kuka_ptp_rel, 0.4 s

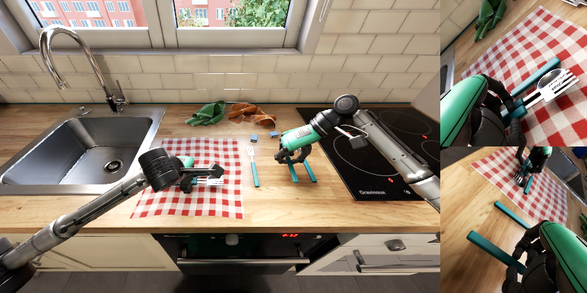R joints 43 46 -29 92 88 -91 -62, 475 -220 177, 0 -3 -100, 0 100 -3, 4, tips 18 33 107, 18 58 107, 7 45 62, -10 43 56, -22 42 51. L joints 33 39 -49 131 18 -96 59, 408 94 159, -2 0 -100, -100 0 2, 3, tips 19 -33 106, 19 -58 108, 7 -45 62, -10 -43 56, -22 -42 51. Torso joints 290. Base. Head 0 39. Camera 120 0 590, 73 0 -69, 0 -100 0

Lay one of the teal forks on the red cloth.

R: PTP_REL {A1 0.14, A2 -0.14, A3 -0.09, A4 -0.28, A5 -0.06, A6 -0.05, A7 -0.10}
R: GRIP(0.0)
L: PTP_REL {A1 -0.23, A2 -0.09, A3 -0.22, A4 -0.36, A5 -0.34, A6 0.41, A7 0.02}
L: GRIP(0.4)
